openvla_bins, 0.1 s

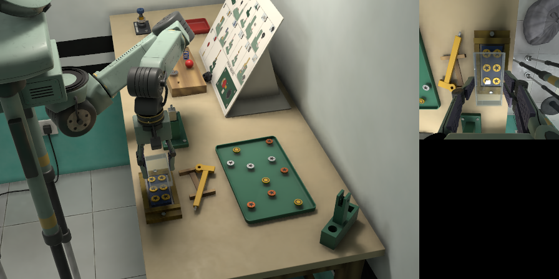R -130 66 1316, 5 79 61, -98 16 -14, 56. Base. Camera 939, -2 -79 -61

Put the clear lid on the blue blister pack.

128 135 130 128 128 129 112 128 128 128
